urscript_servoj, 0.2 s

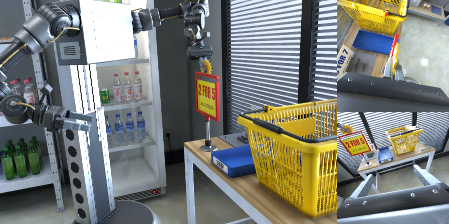R joints -36 44 36 109 -50 22 -145, 371 -447 273, 73 61 -30, 64 -77 2, 110. L joints 104 40 -117 124 -34 -26 -60, 542 133 372, 49 -45 -75, -68 -74 0, 3. Torso joints 853. Base. Camera 1030 -1081 505, -48 84 -24, 87 48 -6
servoj([-0.6334, 0.7599, 0.6302, 1.9095, -0.8661, 0.3898, -2.5361]) # right
rq_move(0) # right
servoj([1.8142, 0.6939, -2.0402, 2.1646, -0.6018, -0.4464, -1.0386]) # left
rq_move(247) # left
set_torso([0.853])
set_base([0.000, 0.000, 0.0000])

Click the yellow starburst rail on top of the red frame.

servoj([1.7728, 0.6967, -2.0445, 2.1535, -0.5760, -0.4736, -1.0797]) # left
rq_move(255) # left
set_base([0.000, 0.000, -0.0001])
